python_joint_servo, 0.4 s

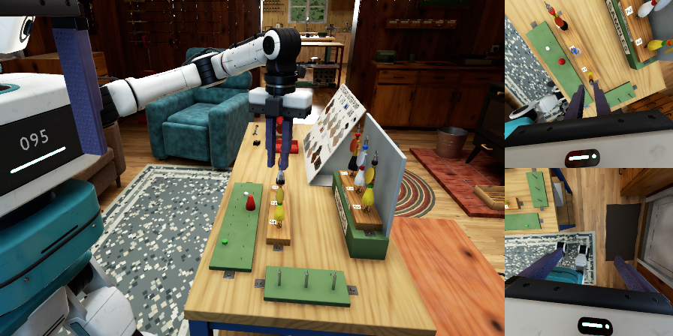R joints 154 32 -115 91 142 -104 53, 359 -169 1199, 0 0 -100, 0 -100 0, 128. L joints 106 56 -87 94 100 -105 120, 469 318 1007, 1 0 -100, 99 -16 1, 22. Torso joints 304. Base. Camera 606 -350 1318, -26 86 -43, 96 29 0
right.servo_j([2.693, 0.563, -2.006, 1.583, 2.480, -1.815, 0.924])
right.gripper.move(0.128)
left.servo_j([1.850, 0.975, -1.516, 1.635, 1.748, -1.839, 2.101])
left.gripper.move(0.022)
torso.move(0.304)
base.move(0.000, 0.000, 0.000)

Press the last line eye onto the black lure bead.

right.servo_j([2.693, 0.563, -2.006, 1.585, 2.480, -1.813, 0.924])
left.servo_j([2.026, 1.055, -1.530, 1.825, 1.911, -1.925, 2.251])
